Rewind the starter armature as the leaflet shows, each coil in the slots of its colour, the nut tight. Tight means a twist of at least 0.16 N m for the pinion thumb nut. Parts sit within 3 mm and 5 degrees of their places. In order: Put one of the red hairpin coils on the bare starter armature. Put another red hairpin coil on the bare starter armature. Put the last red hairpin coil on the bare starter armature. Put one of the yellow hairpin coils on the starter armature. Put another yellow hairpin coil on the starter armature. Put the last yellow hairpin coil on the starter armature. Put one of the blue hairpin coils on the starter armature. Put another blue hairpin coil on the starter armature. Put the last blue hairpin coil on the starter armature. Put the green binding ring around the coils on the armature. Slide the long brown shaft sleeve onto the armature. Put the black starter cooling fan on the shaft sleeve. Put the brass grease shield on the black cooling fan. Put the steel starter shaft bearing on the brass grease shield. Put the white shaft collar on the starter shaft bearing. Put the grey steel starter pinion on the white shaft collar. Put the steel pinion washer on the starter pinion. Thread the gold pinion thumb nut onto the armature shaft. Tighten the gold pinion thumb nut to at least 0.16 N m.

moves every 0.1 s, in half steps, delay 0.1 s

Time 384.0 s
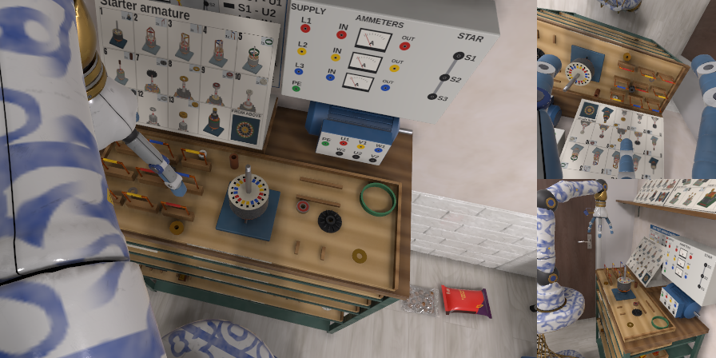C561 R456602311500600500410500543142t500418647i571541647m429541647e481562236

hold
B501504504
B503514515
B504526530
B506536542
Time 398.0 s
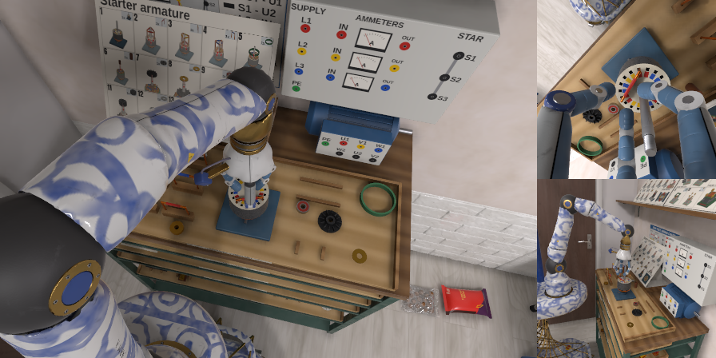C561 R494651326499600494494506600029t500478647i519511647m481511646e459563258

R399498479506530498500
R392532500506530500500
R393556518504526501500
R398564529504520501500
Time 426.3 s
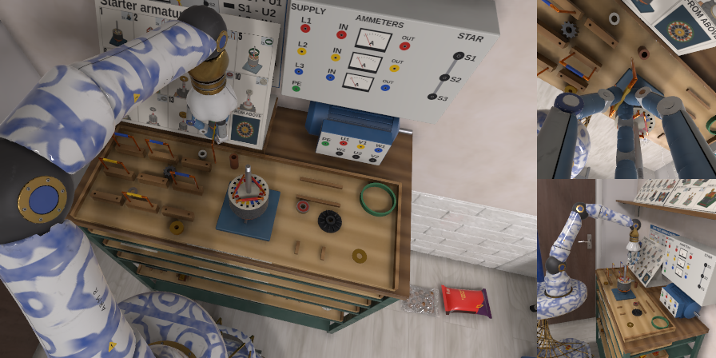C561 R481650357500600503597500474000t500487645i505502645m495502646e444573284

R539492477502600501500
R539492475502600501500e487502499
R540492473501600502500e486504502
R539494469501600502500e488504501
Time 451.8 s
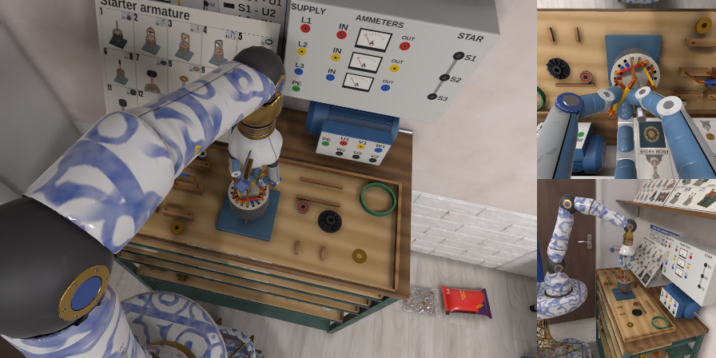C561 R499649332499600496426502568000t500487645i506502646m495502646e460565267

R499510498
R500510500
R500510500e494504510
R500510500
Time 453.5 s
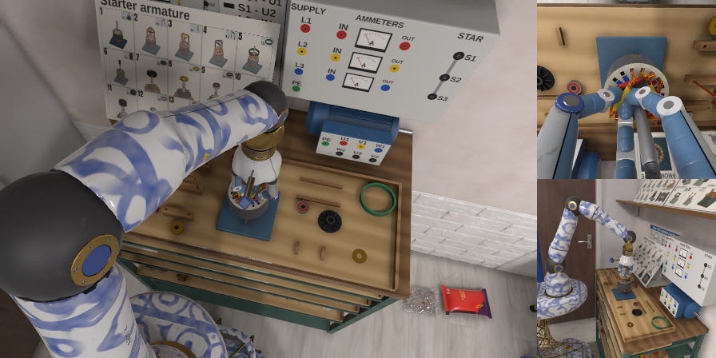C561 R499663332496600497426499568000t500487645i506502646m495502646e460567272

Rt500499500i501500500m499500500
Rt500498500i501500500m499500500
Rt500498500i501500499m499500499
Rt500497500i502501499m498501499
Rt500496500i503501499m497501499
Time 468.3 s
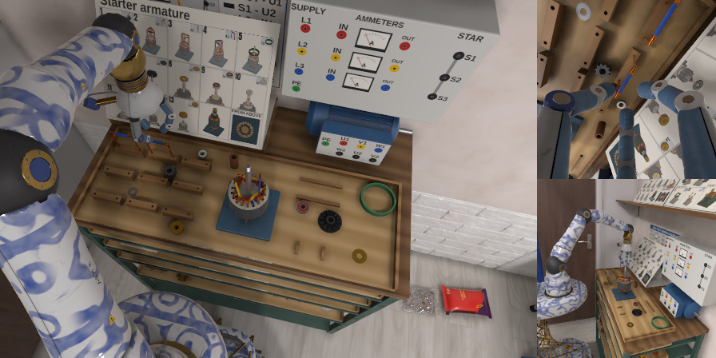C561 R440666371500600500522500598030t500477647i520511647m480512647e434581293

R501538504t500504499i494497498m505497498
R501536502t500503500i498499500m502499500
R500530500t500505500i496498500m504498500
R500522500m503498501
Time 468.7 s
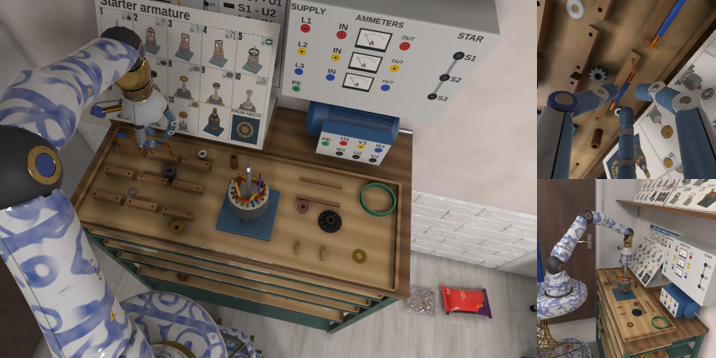C561 R440673372500600500522500598022t500481647i517510646m483510646e434583295

Rt500504499i494497498m505497498
Rt500501500i499499500m501499500
R502500499t500504499i495497498m505497498
Rt500507497i492495496m509495496
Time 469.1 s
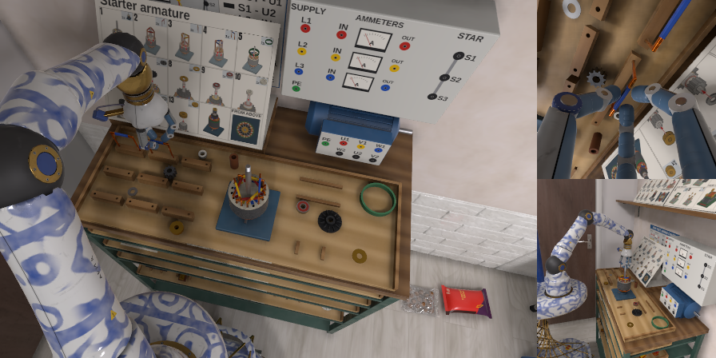C561 R440674372500600500522500598014t500485646i513507646m487508646e434584295

R500500500t500503501i498499501m502499501
Rt500500501i500500502m500500502
Rt500497501i505503502m500499502
Ri504502501m503498501
Rm504497500
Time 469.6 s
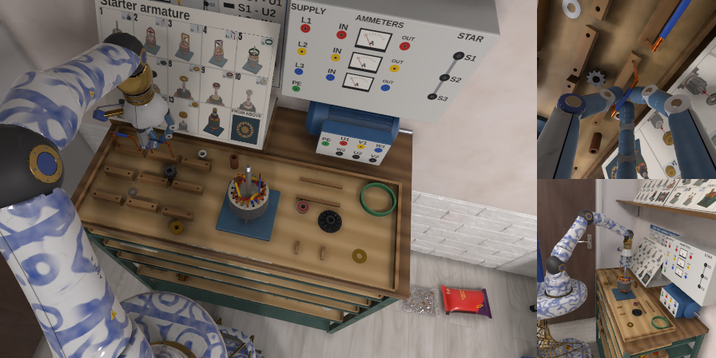C561 R440675372500600500522500598010t500486646i511507646m491506646e434584295

Rm504497500
Rt500502499i497498499m503498498
Rt500508497i490494495m509495494
Rt500514494i483490490m515491489
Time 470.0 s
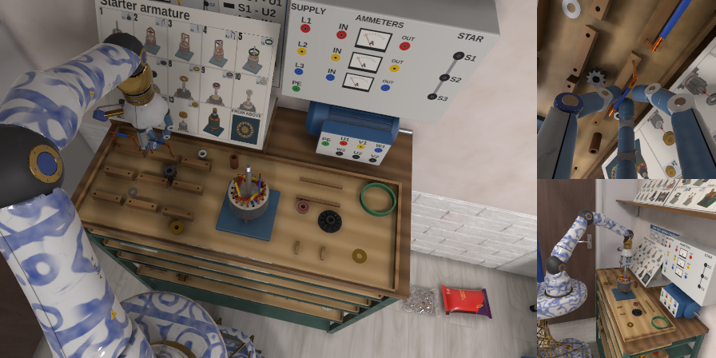C561 R440675372500600500522500598007t500485646i512507646m495503646e434584295

R500496500t500514493i484491489m515490488
R500492500m515490489
R500486500i486492491
R500482500
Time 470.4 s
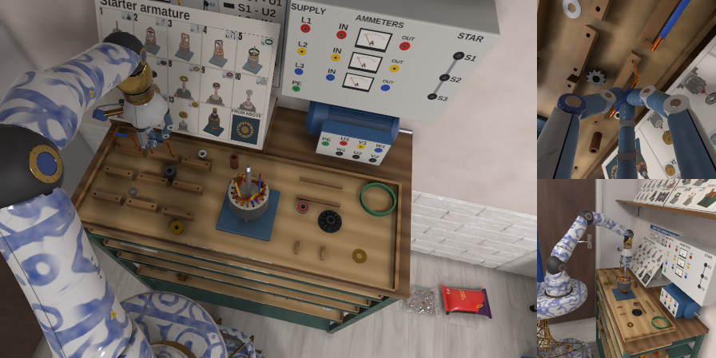C561 R440674372500600500522500598000t500489645i508504644m497503645e434583295

R500484500
R500490500
hold
hold
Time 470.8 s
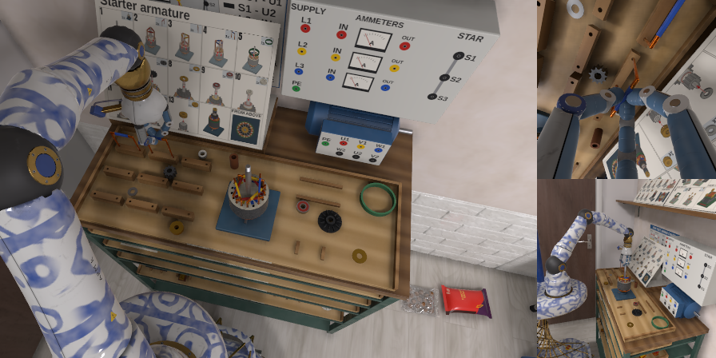C561 R440671372500600500522500598000t500488645i507504644m497503645e434583295

hold
R500476500
R502452499
R507428494500510500500
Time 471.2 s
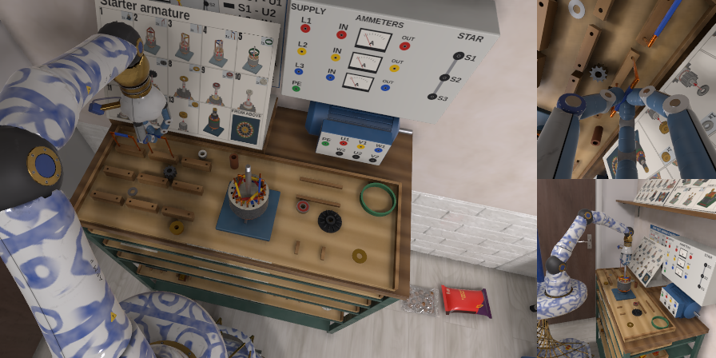C561 R440666372500600500522500598000t500488645i507504644m496503645e435581293

R515418488500526500500
R538426471500556500500e507472465
R563442458500584500500e508470459
R577460455500600500500
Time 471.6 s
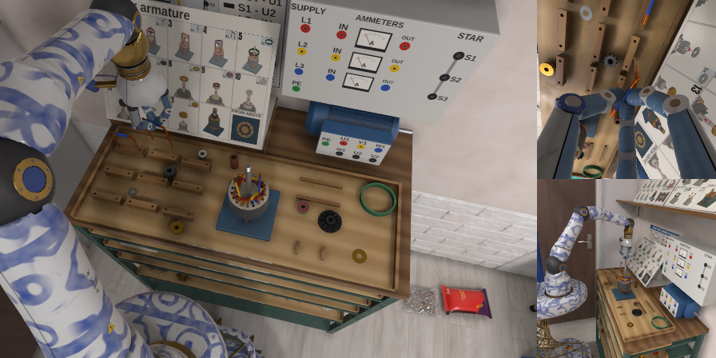C561 R448651366500600501556499583000t500488645i507504644m496503645e437576286

R580472460500604500500
R576482467499606502500
R575486470499606502500t500513493m514490490
R577488471498606501500
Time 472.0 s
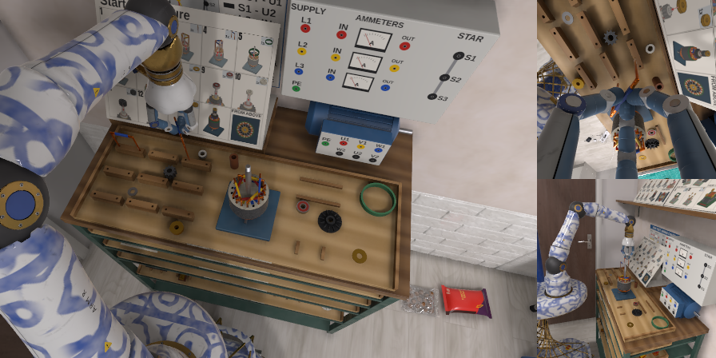C561 R464647359498600502598501520000t500489645i507504644m496503645e440572281

R577490469498604501500e501498496
R576492467498604501500e498500499
R579494462498604501500e501500498
R580496452501600502500e504496493
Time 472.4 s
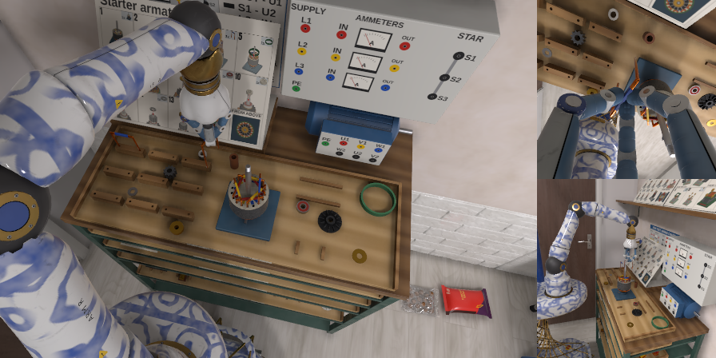C561 R482645350498600502580503440000t500489645i507504644m496503645e441572280

R576500444501590502500e505492488
R556500448498568501500
R534502458498542501500
R515502477498520499500
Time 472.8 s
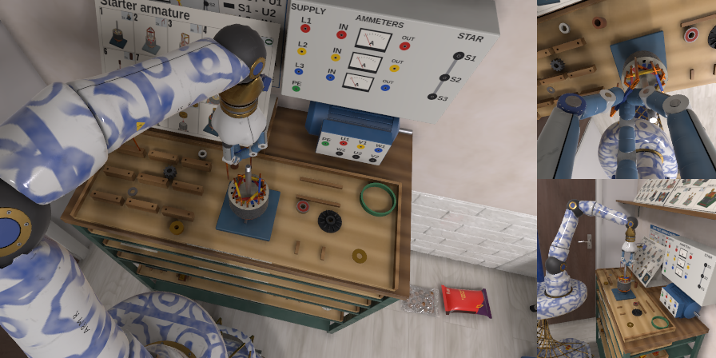C561 R492645341498600504548504412000t500489645i507504644m496503645e442570277

R506500492
hold
R500500500500498500500
hold
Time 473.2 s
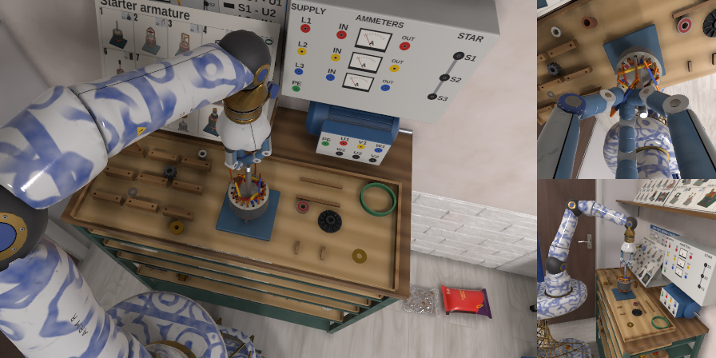C561 R493645340498600503546503411000t500489645i507504644m496503645e442570277

hold
R499502498502498499500
R501506496502496499500
R502510493502494499500
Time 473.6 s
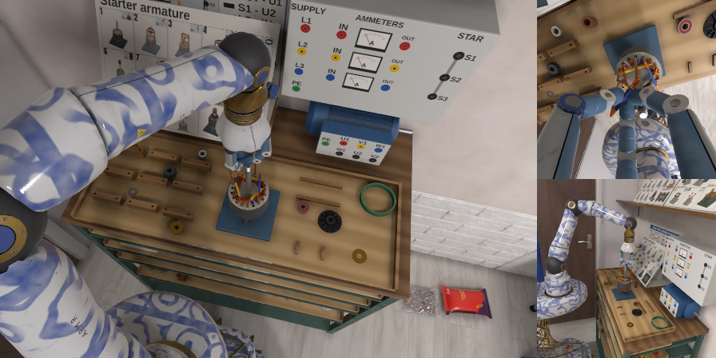C561 R493646339498600504548504412000t500489645i507504644m496503645e442569276

R501512496
R499510498
R500510500
R500510500
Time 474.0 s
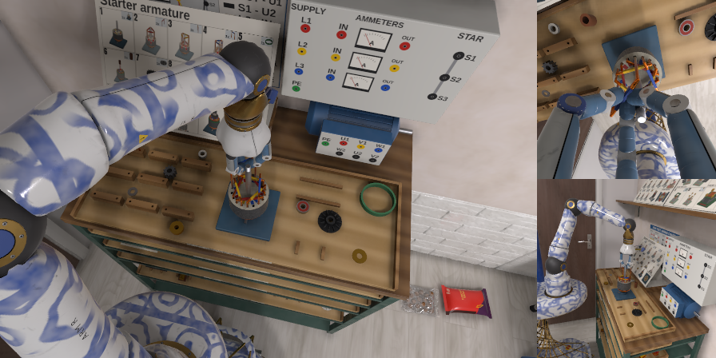C561 R493648339499600504549504413000t500489645i507504644m496503645e442569276

R500510500m513491491
R500506500
hold
R500500500
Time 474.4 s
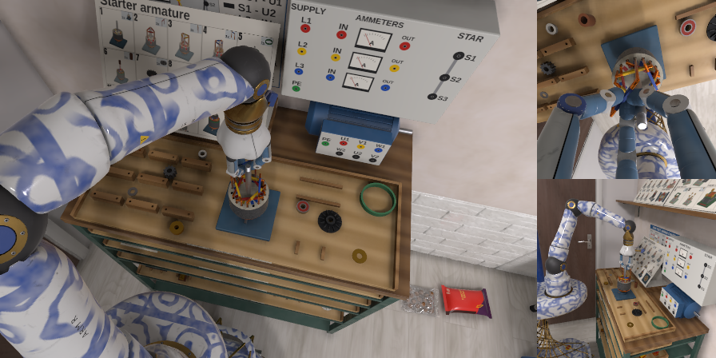C561 R493650339499600504549504413000t500489645i507504644m496503645e442569276

R500500500
hold
R500502500
R500514500
R500528500
R500538500498500499500
R502538499496500499500
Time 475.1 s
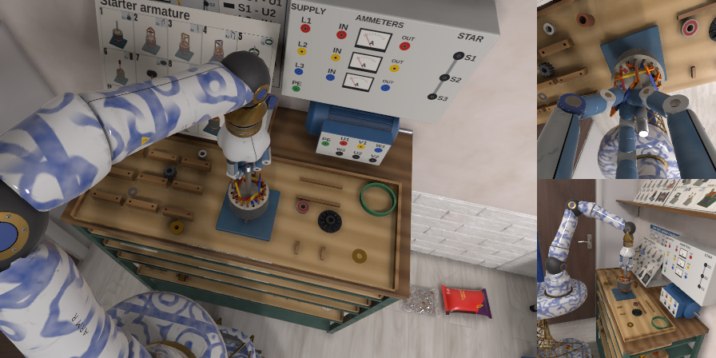C561 R493654339499600504549504413000t500489645i507504644m496503645e441570278

R500532500
R502526499
R499518498
R500510500t500509495i490495494m510494494
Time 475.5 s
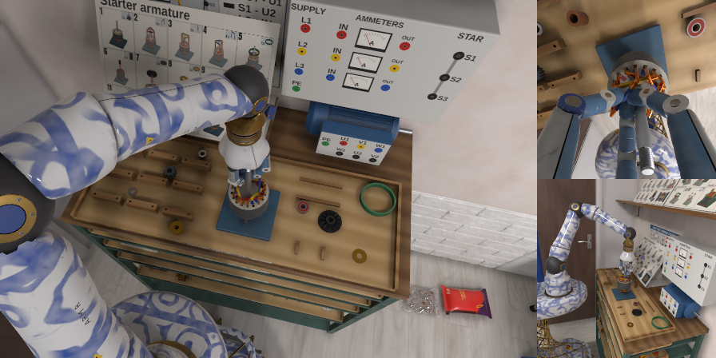C561 R494661339499600502549502413000t500489645i507504644m496503645e441572282

Rt500503499i497498499m503498499
R500500500t500499500i501500500m499500500
R500500500499500498500t500498500
Rt500498500i501500499m498500499
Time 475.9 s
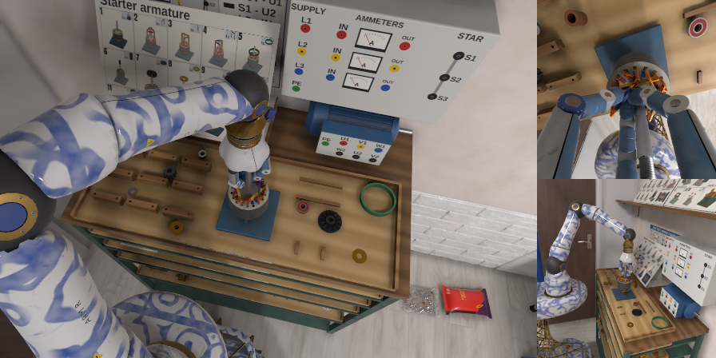C561 R493661339499600502549502413003t500487645i509505645m495504646e441572281

Rt500498500i502501499m498501499
Rt500497500i501500500m498501500
Rm498501500
hold
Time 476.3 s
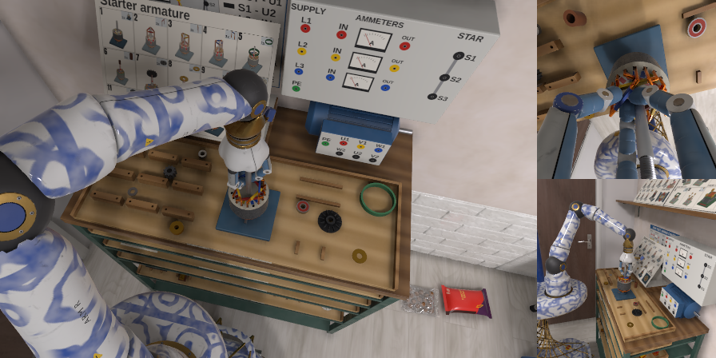C561 R493661339500600502549502413007t500485645i510506644m493505645e441572282

hold
R500478500t500495500i503502500m496502500
R495456503500496500500t500490501i507505501m489506501
R465448516500474500500t500493501i508505501
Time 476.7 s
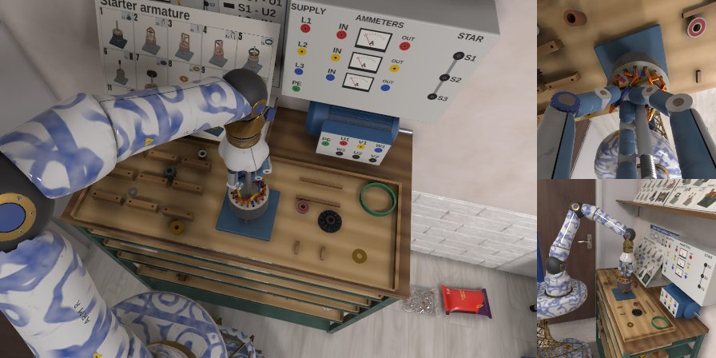C561 R493657339500600502550502413016t500479645i513507645m489507645e441571280

R432454533500450500500t500498501i506504502m492504501
R405470546499426498500i504502502
R394488551499410498500i502501501
R392498552500400500500
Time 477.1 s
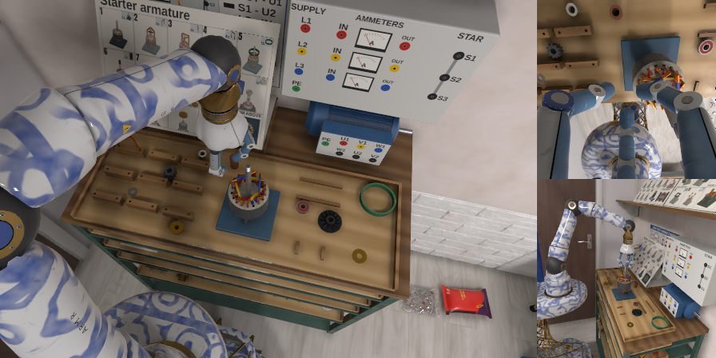C561 R478650346500600502580501440028t500477646i519511647m481511646e439570276

R397504550500398500500e482512517
R401508547500398500500e479516522
R403512547501398502500
R405512546501396502500
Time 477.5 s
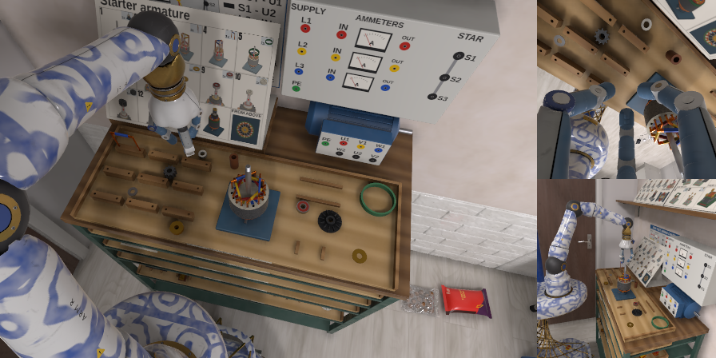C561 R454652358500600501598499519029t500477646i519511647m481511646e435573280

R403516547501396502500
R397520550501398502500
R396526551501400502500
R401532549501412502500
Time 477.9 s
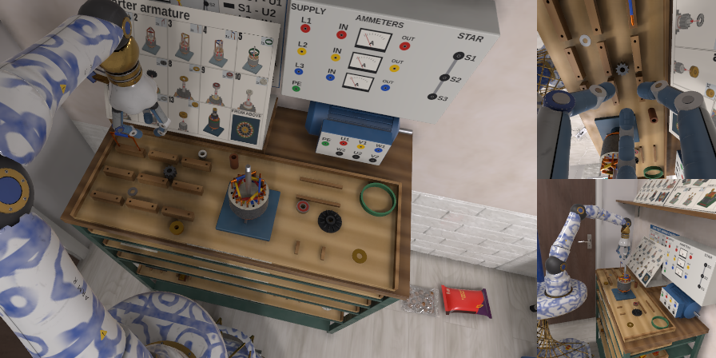C561 R433656369500600500559500581029t500477646i519511647m481511646e431579288

R412538544501428502500
R438540531501450502500
R465536518501470502500
R487522506
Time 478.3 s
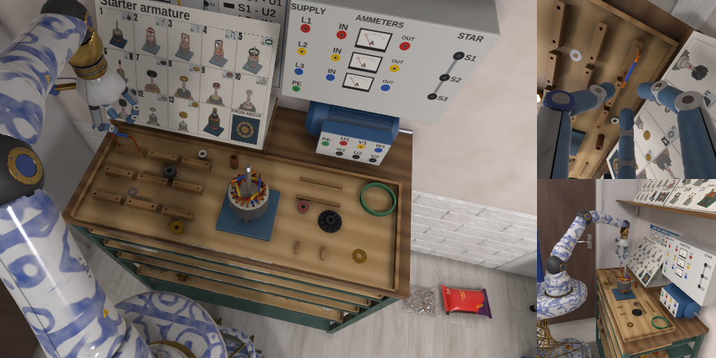C561 R420663375500600499525501597029t500477646i519511647m481511646e427587296

R497508503502496501500
hold
hold
R502516501
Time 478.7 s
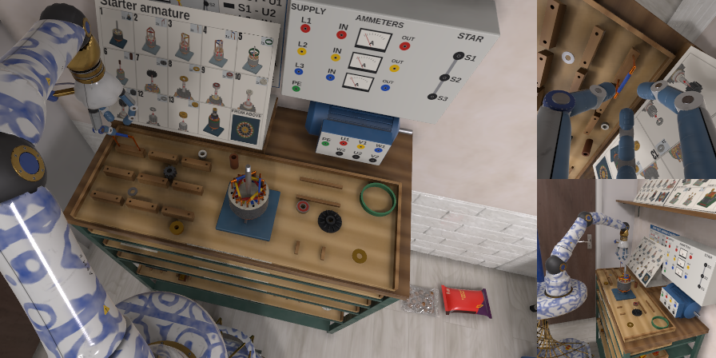C561 R419664376500600500522500598029t500477646i519511647m481511646e427587296

R503530503t500501500i499499500m501499500e490512509
R501538504t500503499i495497498m504498499
R501536502t500501500i498499500m501499500
R500530500t500504500i496498500m503498500
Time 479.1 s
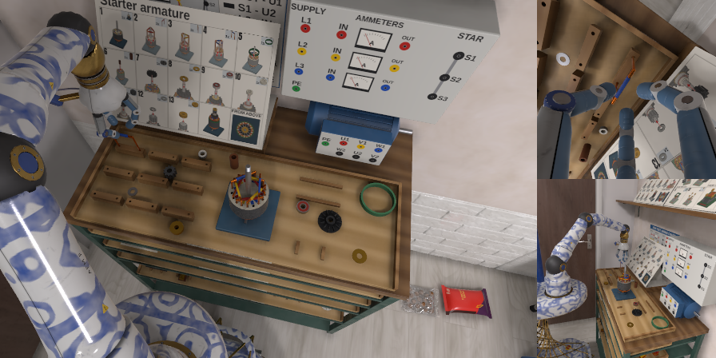C561 R419671376500600500522500598024t500479646i517510646m483510646e425589297

R500522500m503498501
R500510500500500500500t500504500
Rt500502499i496498498m503498498
Rt500508497i489494495m510494495
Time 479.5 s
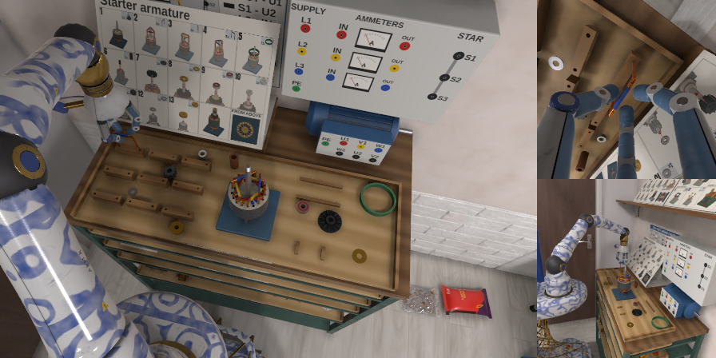C561 R419674377500600500522500598018t500483646i514508646m485508647e425590298

R500500500t500503501i498499501m503498501
Ri500499502m501500502
Rt500495502i505502503m500500503
Rt500496500m504498500
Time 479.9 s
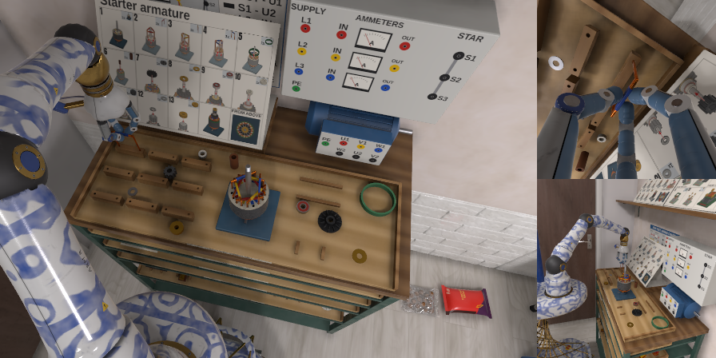C561 R419675377500600500522500598010t500486647i511506646m489506646e425590298

hold
Ri501501500m505497500
Rm504497500
Rt500505498i493496497m505497497
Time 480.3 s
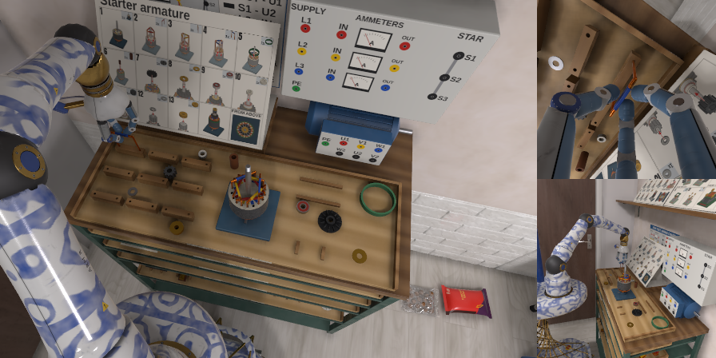C561 R419675377500600500522500598011t500482646i513507647m494504647e425590298

Rt500511496i486492493m511494492
Rt500504500i496498500m501500500
Rt500497501i498499501m497501501
Ri497499501m498501501
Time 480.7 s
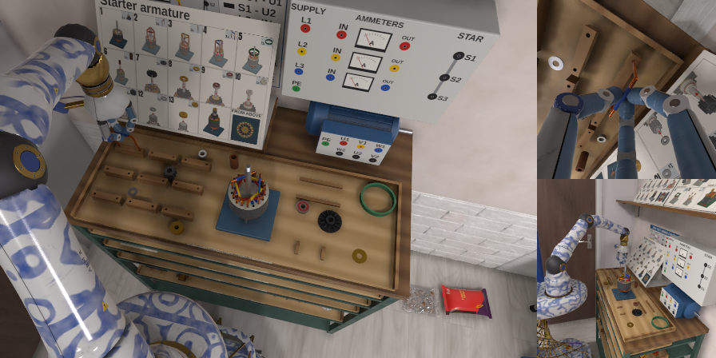C561 R419675377500600500522500598004t500486646i509505646m496503646e425590298

Ri496498500
Ri495497500
Rt500505498i493496496m507497496
Rt500502500i497498499m502499500
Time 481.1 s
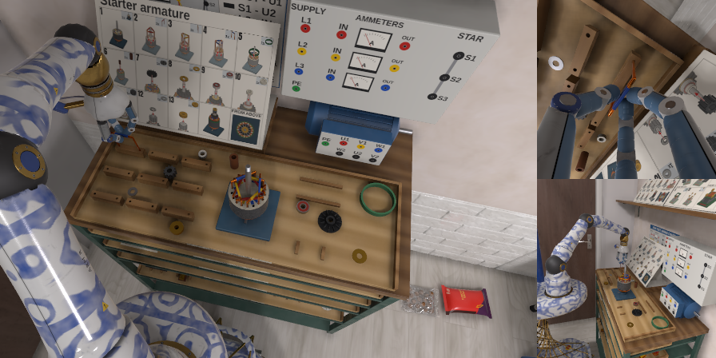C561 R419675377500600500522500598005t500483646i507504648m493503647e425590298

Rt500504501i497499499m503499500
Rt500503499i492496496m507497497
Rt500509495i484492490m514493491
Rt500513492i479489485m519490486
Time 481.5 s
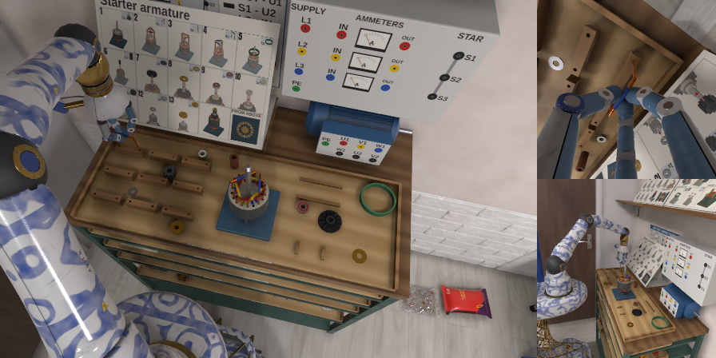C561 R419674377500600500522500598002t500486647i506503647m494502647e425590298

R500498500m519491486
R500494500t500513493i479489485m520490486
R500490500
R500484500
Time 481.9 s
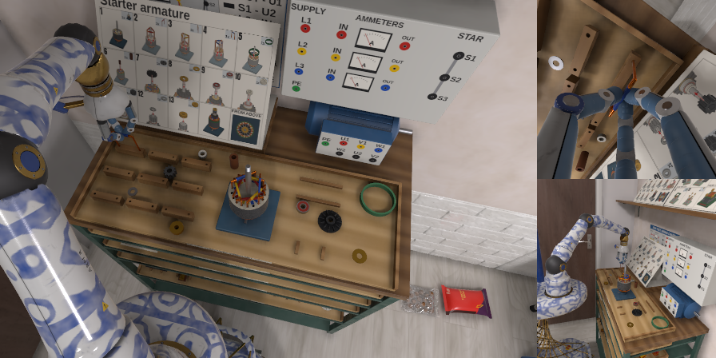C561 R419674377500600500522500598000t500487645i505502647m495501646e425590298

R500480500
R500486500
hold
hold
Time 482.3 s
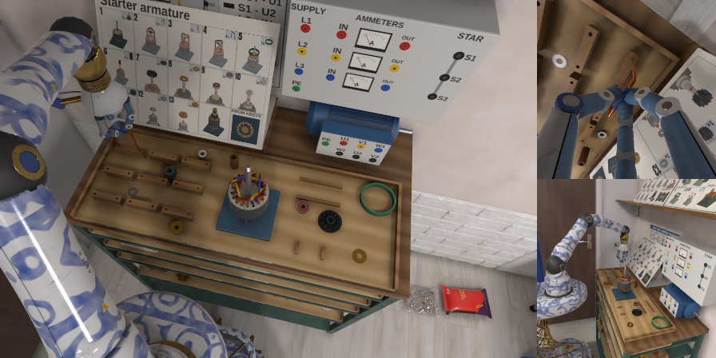C561 R419671377500600500522500598000t500487645i505502647m495501646e426589298

R502478499
R501454498
R506430490
R515420477500502500500
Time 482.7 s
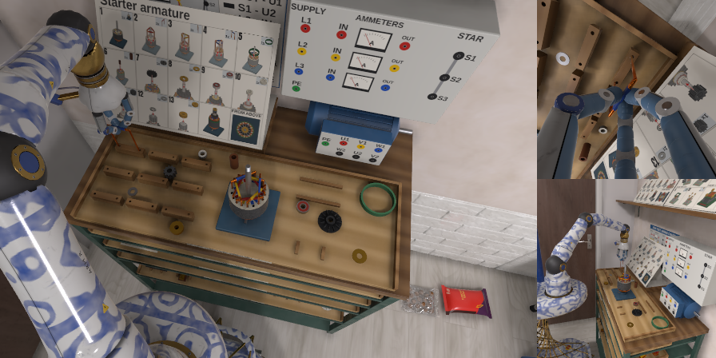C561 R419665376500600500522500598000t500487645i505502647m495501646e427587296

R536432447498506501500
R559450418498510499500
R574464404498512499500
R579472402498512501500
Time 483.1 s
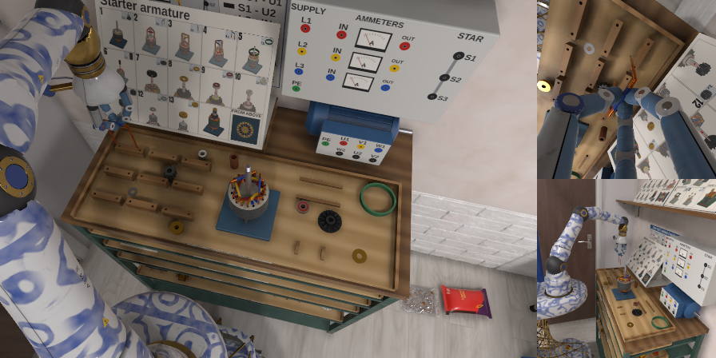C561 R428652364500600500527500596000t500487645i505502647m495501646e434574281

R584478405496514501500
R589482408496516499500
R594484411496516499500
R598486416496516499500
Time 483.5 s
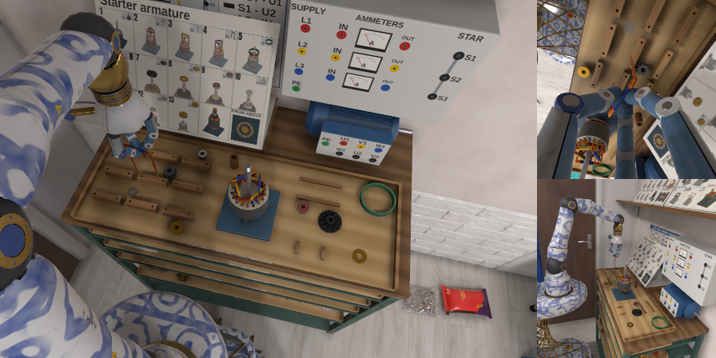C561 R448647342498600499538501593000t500487645i505502647m495501646e447564263

R602488425496516499500
R609490434498516499500
R616492444498514499500
R620494460496512499500
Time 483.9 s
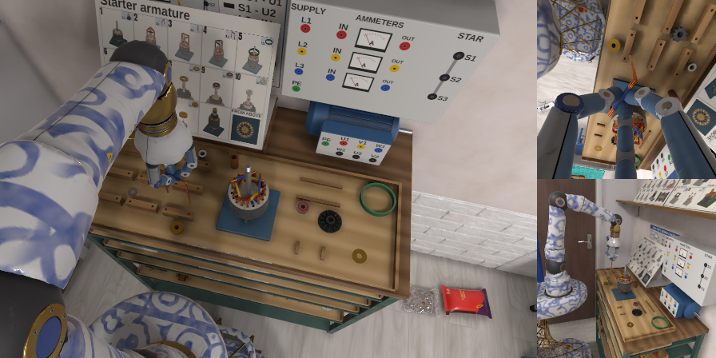C561 R467646329498600499547502588000t500487645i505502647m495501646e459562251

R613496488496512499500
R599500515498510499500
R572502530e472510567
R546502531499504496500
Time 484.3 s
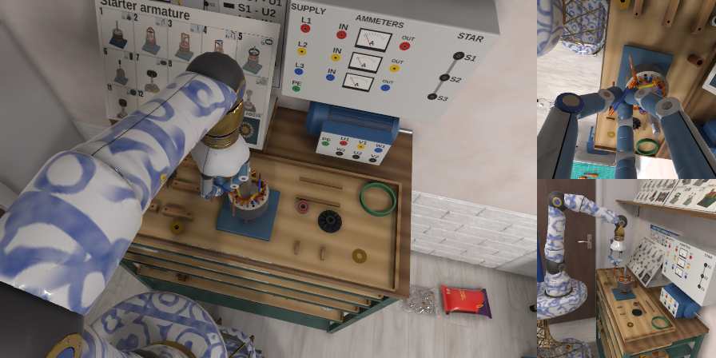C561 R488645327497600497553504585000t500487645i505502647m495501646e456563259

R520502522
R508502508
hold
hold
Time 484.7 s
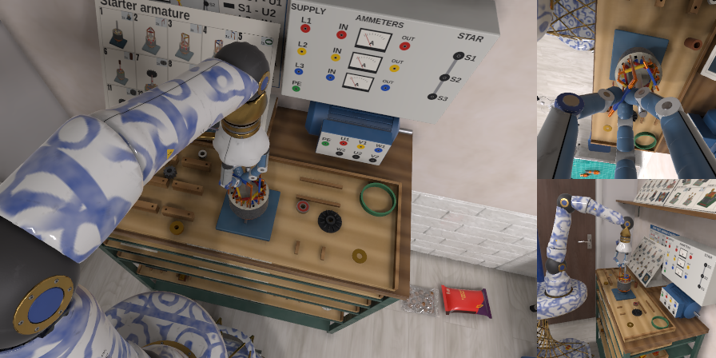C561 R493645330498600497554503584000t500487645i505502647m495501646e455564263

hold
R502502501506498498500
R503506503513494494500
R502508501513494494500
